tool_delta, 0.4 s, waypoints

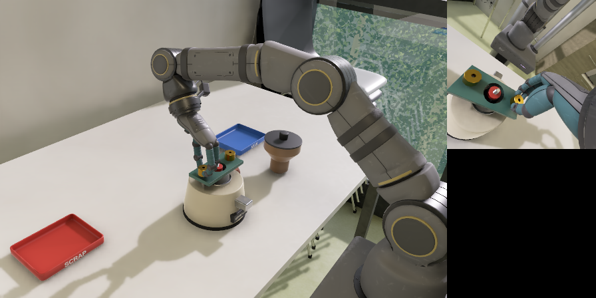R -12 458 714, 1 100 0, 59 0 -80, 15, tips 13 26 104, 19 54 105, 5 55 105. Base. Camera 1334, 3 50 87, 100 -6 0

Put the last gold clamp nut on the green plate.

R500502501499499602485t502516494i499493498m500491497 B500500500
